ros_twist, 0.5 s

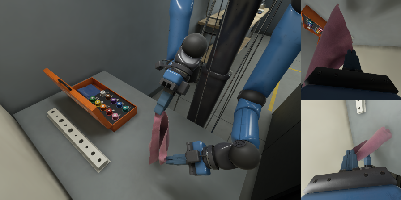R 503 -2 359, 69 0 -72, -72 1 -69, 2. L 544 94 202, 36 -72 -59, 75 60 -27, 1. Base. Camera 774 164 701, -58 -44 -69, -63 77 4

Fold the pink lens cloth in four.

right_twist: {linear: {x: -0.005, y: 0.004, z: -0.033}, angular: {x: 0.00, y: 0.12, z: 0.00}}
right_gripper: {position: 0.000}
left_twist: {linear: {x: -0.021, y: 0.067, z: 0.024}, angular: {x: 0.48, y: -0.14, z: -0.23}}
left_gripper: {position: 0.000}
cmd_vel: {linear: {x: 0.000, y: 0.000}, angular: {z: 0.000}}
